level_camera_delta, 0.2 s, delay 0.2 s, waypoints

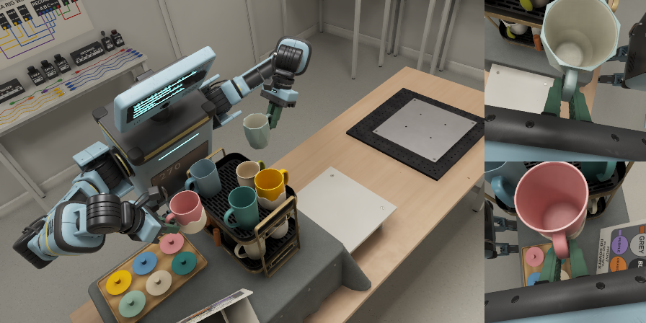R -305 733 542, 40 83 38, 68 0 -74, 14. L -27 734 912, -37 87 -33, -66 0 75, 12. Base. Camera 1237, -11 69 71, 99 16 0

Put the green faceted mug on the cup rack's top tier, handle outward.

R559497555500500500486 L438500443500500500488 B500500500
